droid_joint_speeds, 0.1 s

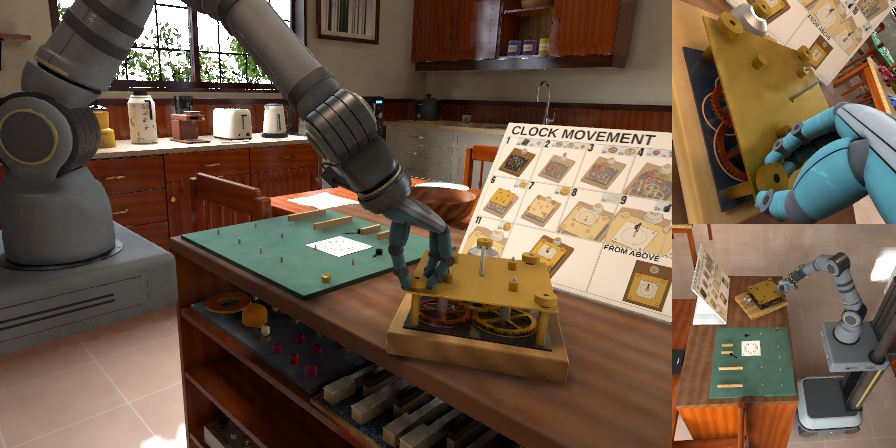R joints 35 28 -24 111 74 25 -92, 371 -362 97, -2 -5 -100, 90 -44 0, 16, tips 10 22 104, 20 52 105, 5 51 105. Torso joints 594. Base. Camera -99 -719 323, 65 71 -26, 74 -67 1

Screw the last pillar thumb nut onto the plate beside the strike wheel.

[-1.72, 0.41, -1.54, 0.06, -0.92, -0.32, 2.81, 0.99, 0.000, 0.000, 0.000, 0.000, 0.000, 0.000, 0.000, 0.000, 0.000, 0.000, 0.000, 0.000, 0.00]
